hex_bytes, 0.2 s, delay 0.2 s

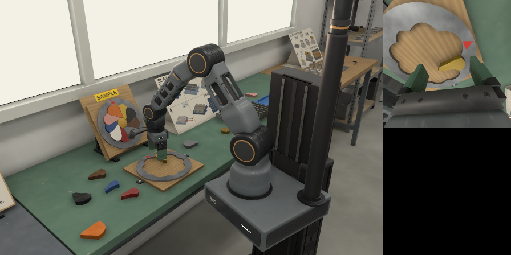R -155 694 1232, 0 100 1, -46 -1 89, 89. Base. Camera 755, -1 43 90, 100 2 0

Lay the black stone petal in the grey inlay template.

9F16837FE814807C9205D800800800
